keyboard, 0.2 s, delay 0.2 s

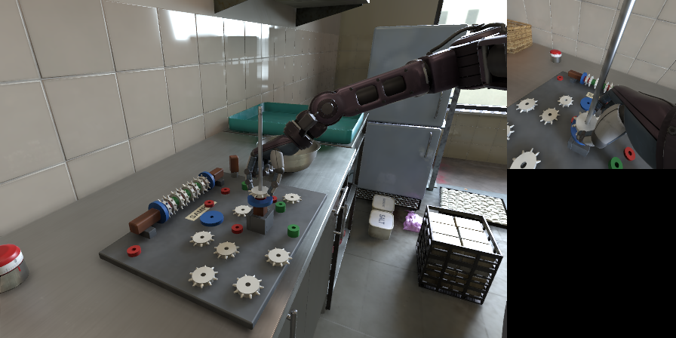R 11 263 509, -21 89 -41, -89 0 45, 20, tips 13 16 104, 13 60 105, 6 37 55, -8 36 49, -18 34 44. Base. Camera 372, 0 40 92, 100 1 0

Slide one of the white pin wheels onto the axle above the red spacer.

> r6 z10 thumb -1 -6 0 index 0 8 0 middle 0 0 2 ring 0 0 2 little 0 0 1
